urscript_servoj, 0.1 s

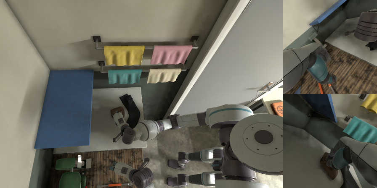R joints 42 12 -29 100 -47 -103 67, 743 -244 954, 26 -43 -86, 43 -75 51, 0, tips 21 49 154, 32 64 155, 6 60 154. L joints 63 47 -50 127 37 -86 52, 627 133 1041, 6 -1 -100, -98 16 -6, 62, tips 21 -17 153, 30 -99 154, 6 -99 154. Torso joints 524. Base. Camera 587 229 2227, -1 -49 -87, -99 -13 8
servoj([0.7250, 0.2034, -0.5072, 1.7533, -0.8158, -1.7943, 1.1715]) # right
rq_move(255) # right
set_thumb([0.021, 0.049, 0.154]) # right
set_index([0.032, 0.064, 0.155]) # right
set_middle([0.006, 0.060, 0.154]) # right
servoj([1.0929, 0.8254, -0.8709, 2.2243, 0.6423, -1.5004, 0.9054]) # left
rq_move(122) # left
set_thumb([0.021, -0.017, 0.153]) # left
set_index([0.030, -0.099, 0.154]) # left
set_middle([0.006, -0.099, 0.154]) # left
set_torso([0.524])
set_base([0.000, 0.000, 0.0000])

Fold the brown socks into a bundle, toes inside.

servoj([0.7246, 0.2005, -0.5034, 1.7548, -0.8112, -1.7940, 1.1731]) # right
set_thumb([0.025, 0.076, 0.143]) # right
set_index([0.029, 0.045, 0.147]) # right
set_middle([0.007, 0.053, 0.150]) # right
rq_move(123) # left
set_thumb([0.022, -0.016, 0.153]) # left
set_base([0.000, 0.000, 0.0002])
